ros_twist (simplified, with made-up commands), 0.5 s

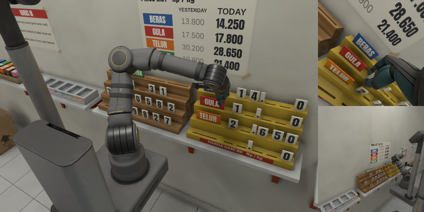R 402 -231 1053, 8 -1 -100, 99 -7 8, 6, tips 13 26 104, 13 53 106, 6 36 62. Base. Camera -345 -439 1585, 68 46 -57, 51 -86 -9

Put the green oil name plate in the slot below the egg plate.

twist: {linear: {x: 0.031, y: 0.233, z: 0.039}, angular: {x: -0.01, y: 0.02, z: -0.01}}
gripper: {position: 0.006}
thumb: {thumb_x: 0.000, thumb_y: 0.000, thumb_z: 0.000}
index: {index_x: 0.000, index_y: 0.000, index_z: 0.000}
middle: {middle_x: 0.000, middle_y: 0.000, middle_z: 0.000}
cmd_vel: {linear: {x: 0.000, y: 0.000}, angular: {z: 0.000}}
